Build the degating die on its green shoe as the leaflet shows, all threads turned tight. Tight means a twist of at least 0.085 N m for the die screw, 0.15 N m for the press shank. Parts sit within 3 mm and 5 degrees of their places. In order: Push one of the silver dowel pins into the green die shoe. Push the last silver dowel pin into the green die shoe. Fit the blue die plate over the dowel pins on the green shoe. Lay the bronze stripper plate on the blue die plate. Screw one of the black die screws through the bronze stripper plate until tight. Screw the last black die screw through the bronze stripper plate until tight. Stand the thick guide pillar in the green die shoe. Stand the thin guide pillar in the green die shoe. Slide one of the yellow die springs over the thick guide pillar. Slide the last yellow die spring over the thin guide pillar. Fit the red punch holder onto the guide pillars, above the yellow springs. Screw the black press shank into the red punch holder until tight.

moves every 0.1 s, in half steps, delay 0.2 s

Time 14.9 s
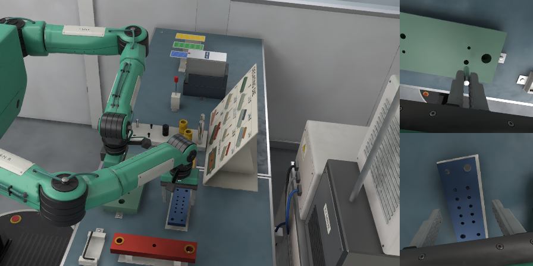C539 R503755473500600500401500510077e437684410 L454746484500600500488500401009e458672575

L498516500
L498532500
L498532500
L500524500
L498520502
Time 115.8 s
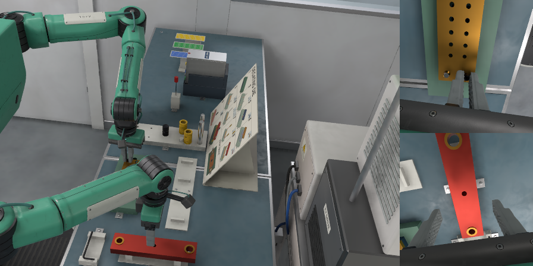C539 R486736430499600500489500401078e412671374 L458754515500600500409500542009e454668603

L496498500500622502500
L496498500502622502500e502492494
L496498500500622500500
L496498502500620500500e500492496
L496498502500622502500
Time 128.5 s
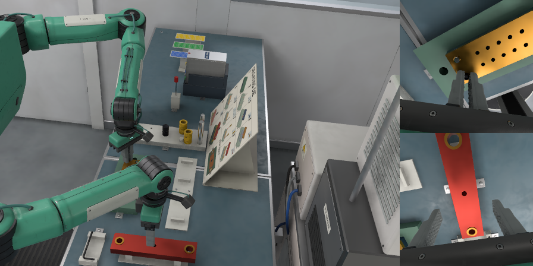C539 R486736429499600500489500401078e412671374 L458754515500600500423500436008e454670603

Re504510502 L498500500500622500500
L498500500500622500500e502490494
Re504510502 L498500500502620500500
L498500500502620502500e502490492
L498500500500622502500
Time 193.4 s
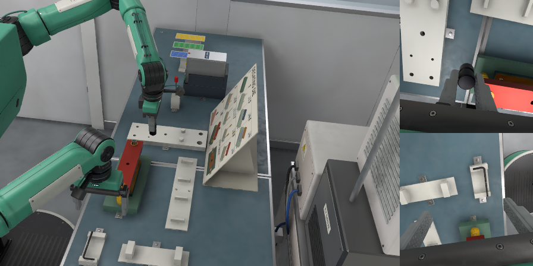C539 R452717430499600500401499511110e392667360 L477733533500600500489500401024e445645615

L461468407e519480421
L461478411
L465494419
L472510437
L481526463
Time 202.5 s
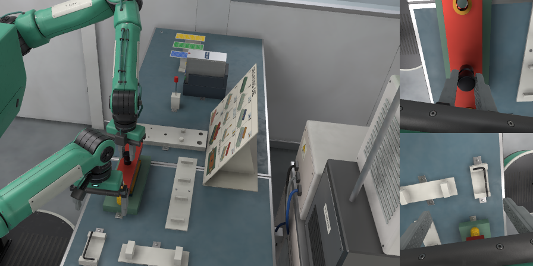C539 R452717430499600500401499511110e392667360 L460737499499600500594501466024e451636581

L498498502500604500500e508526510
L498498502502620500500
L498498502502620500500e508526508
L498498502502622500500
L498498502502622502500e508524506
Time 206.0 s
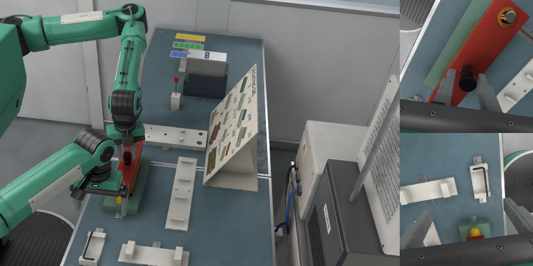C539 R452717430499600500401499511110e392667360 L460737499500600500596500529033e456660590

L498498502500386498500e498484494
L498498502498380498500
L498498502498378498500
L498496502498378500500e500492496
L498498502500380500500
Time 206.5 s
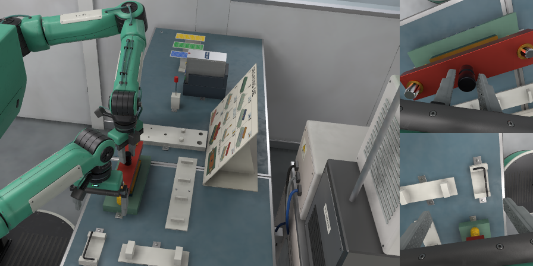C539 R452717430499600500401500511110e392667360 L460737499500600500550500587033e456658589

L498498502500378498500e500490494
L498500502500378498500e498488494
L500498502498378498500
L500498504498380498500e498488496
L498496504498378500500
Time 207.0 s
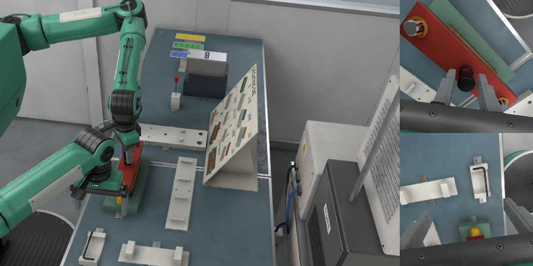C539 R452717430499600500401499511110e392667360 L460737499500600500434500575033e455654588

L498498502498378500500e498486494
L498498502500378500500
L498496502500380498500e498486492
L498498502498380498500e496482492
L498498502498378498500
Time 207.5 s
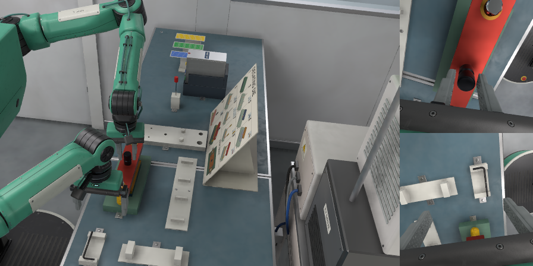C539 R452717430499600500401499511110e392667360 L460737499500600500401500484033e455651587

L498498502498378500500
L498498502498378500500e496484492
L500498504498380500500
L498496502500378498500e494476488
L498498502500378498500
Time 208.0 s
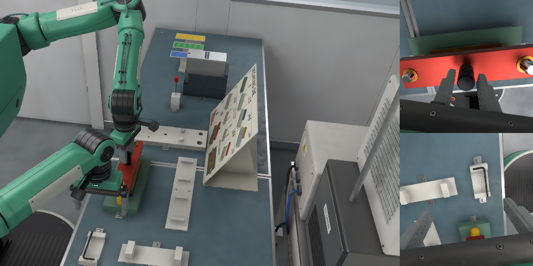C539 R452717430499600500401499511110e392667360 L460737499500600500471500404033e454646585

L498498502498380498500e494480488
L498498504498382498500
L498498502498396500500e494480488
L500498502498418500467
L498498502498452500500
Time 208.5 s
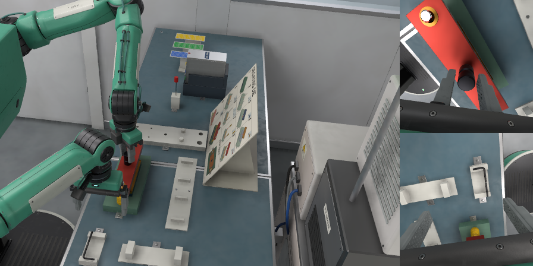C539 R452717430499600500401499511110e392667360 L460736499500600501573500432033e452640582

L498498502500480500500
hold
L498498502500504500500
L498498502500542500500
L498498502500588500500e508522508
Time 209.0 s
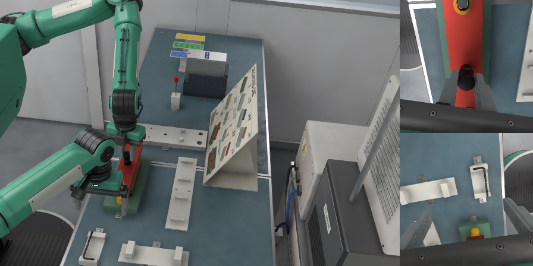C539 R452717430499600500401499511110e392667360 L460736499500600500594501466024e451637581

L498500502500614500500
L498500502502622502500e510530510
L498500502502622502500
L498500502502622500500e506522506
L498500502502622500500
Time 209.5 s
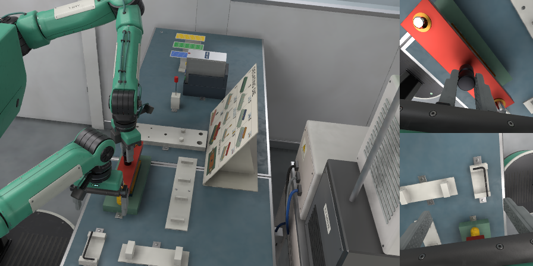C539 R452717430499600500401500511110e392667360 L460736499500600500535500406024e453643584

L498500502504620502500
L498500502504620500500e506522502
L498500502504622500500
L498500502502622500500e504516500
L498500502502622500500
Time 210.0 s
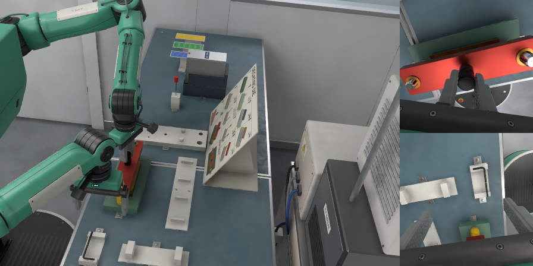C539 R452717430499600500401500511110e392667360 L460736499500600499431500428024e454649587

L498500502502620500500e504516500
L498500502502622500500
L498500502502622500500e504518500
L498500502502622500500
L496500502502620500500e502512500
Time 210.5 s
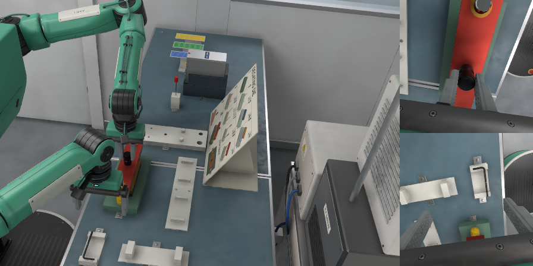C539 R452717430499600500401500511110e392667360 L460736499500600499405500532024e455653588

L496500502502622500500
L496500502502622500500e502512500
L498500502502622500500
L496500502502622500500e502512498
L496500502502622502500
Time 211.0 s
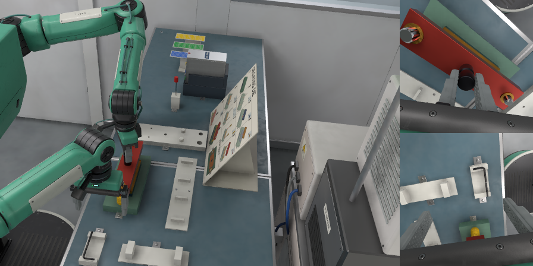C539 R452717430499600500401499511110e392667360 L460737499500600499475501597024e455656589

L496500502502622502500e502510496
L498500502502620500500
L498500502502604500500
L498500502502582500500e502508496
L498500502502548500500
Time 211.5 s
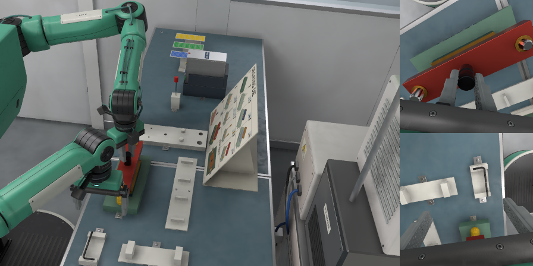C539 R452717430500600500401500511110e392667360 L460737499500600499577501564024e456658590

L498500502502520500500
hold
hold
L498500502502498500510
L498500502502498500509
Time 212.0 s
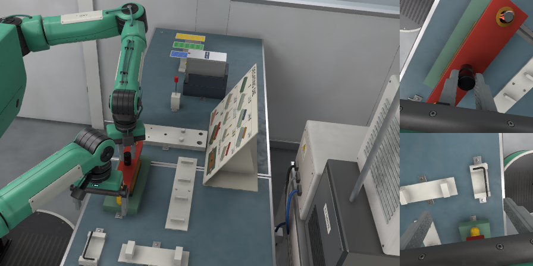C539 R452717430499600500401499511110e392667360 L460737499500600499596501529024e456659590

hold
L498498502
L498498502500498500500
L498498502500460498500
L498498502498412498500e500498498
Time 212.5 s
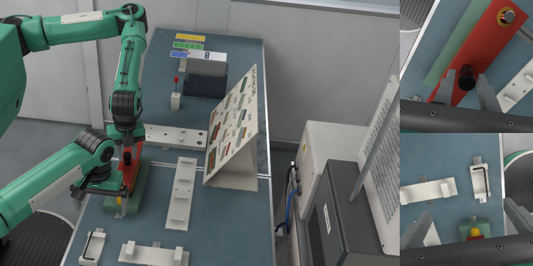C539 R452717430499600500401499511110e392667360 L460737499499600500596500529033e456659589

L498498502498386498500
L498498502498380500500e498488496
L498498502500378500500
L498496502500378498500
L498498502500378498500e500492496
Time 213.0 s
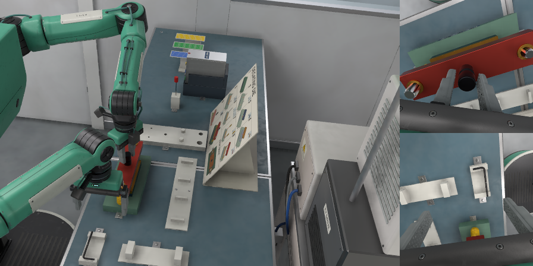C539 R452717430499600500401499511110e392667360 L460737499500600500539501592033e456657589

L498498504498378498500
L500498502498380498500e498486496
L500498502498378500500
L500498502500378500500
L498498504500380500500e498486494
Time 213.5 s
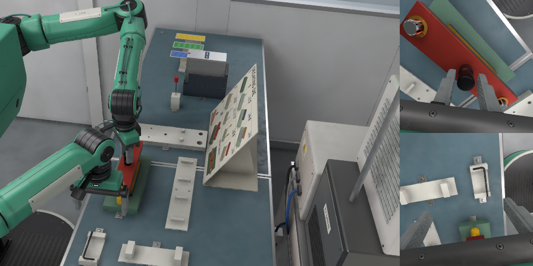C539 R452717430499600500401499511110e392667360 L460737499500600500434500575033e455654588

L498498502500380498500
L498498502498378498500
L498498502498378498500e498488494
L498496504498380498500
L498496502498378500500e496482490
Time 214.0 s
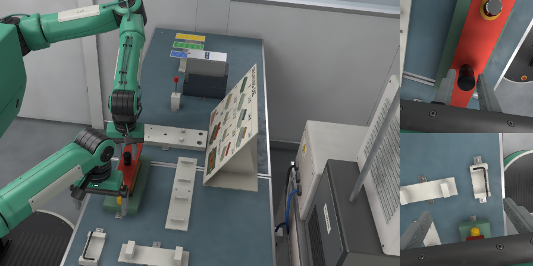C539 R452717430500600500401500511110e392667360 L460737499500600500401500484033e455651587

L498500502498378500500
L500498502500380500500e496482488
L498498502500378500500
L498496502498378498500
L498498504498378498500e494478490
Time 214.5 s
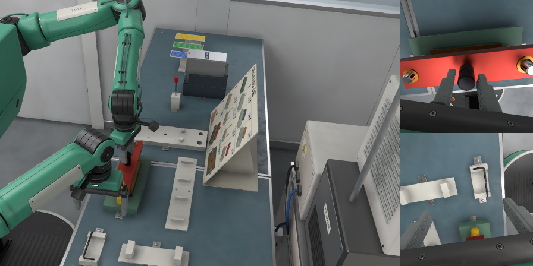C539 R452717430499600500401499511110e392667360 L460737499500600500482500402033e454645585

L498498504498380498500
L498496502498380498500
L498498500498394500500e496486488
L500498502500416500467
L500498502500450500500
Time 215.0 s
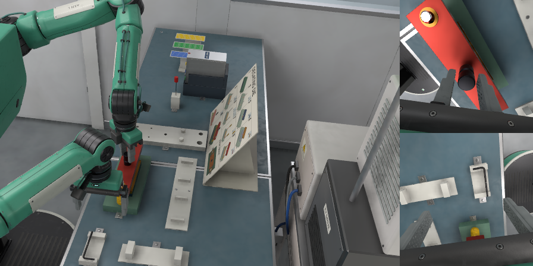C539 R452717430499600500401500511110e392667360 L460736499500600500573500432033e452640583

hold
hold
hold
hold
L498500502
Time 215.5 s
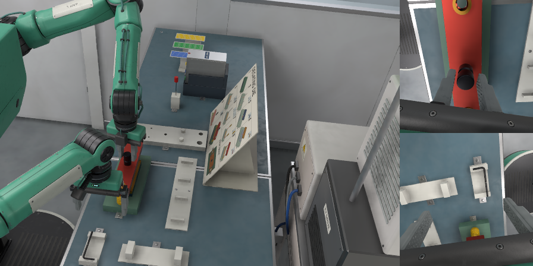C539 R452717430499600500401499511110e392667360 L460736499499600500594501467033e452638581

hold
L498500502500502500500
L498500502500540500500e502506502
L498500502500588500500
L498500502502614502500
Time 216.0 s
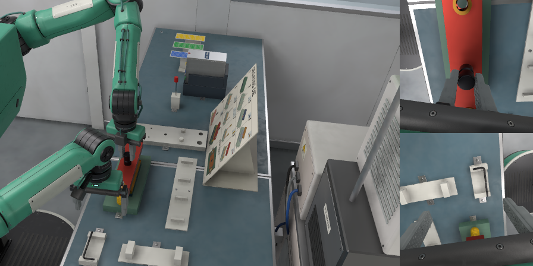C539 R452717430499600500401500511110e392667360 L460736499500600500590500456024e452638581

L498500502502620502500e510530510
L498500502502622502500
L498500502502622502500e508526506
L498500502502622502500
L498500502502622502500e506524504
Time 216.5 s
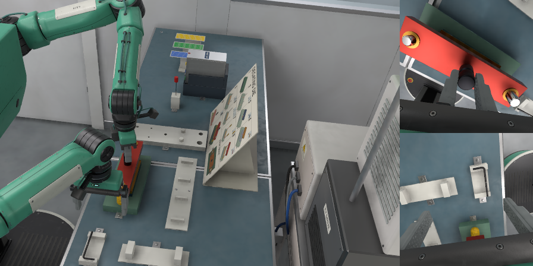C539 R452717430499600500401500511110e392667360 L460736499500600499503499400024e453645585

L498500502504622502500
L498500502504622500500e506522500
L498500502502620500500
L498500502502622500500e504518500
L498500502502624500500
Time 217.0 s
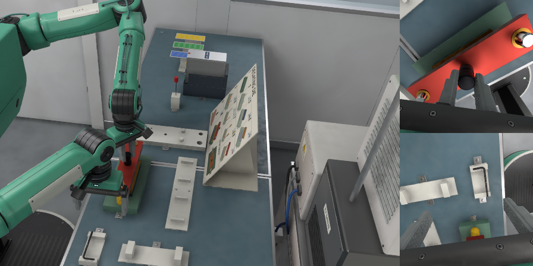C539 R452717430500600500401500511110e392666360 L460736499500600499411500454024e455650587

L498500502502622500500e502512500
L498500502502620500500
L498500502502622500500e504516500
L498500502502622500500
L498500502502622500500e502512500
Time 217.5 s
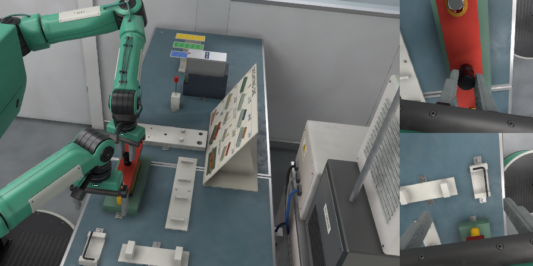C539 R452717430500600500401500511110e392667360 L460736499500600499414500551024e455653588

L498500502502622500500
L498500502502622500500e502512500
L498500502502622502500
L498500502502622502500e502510498
L498500502502622500500
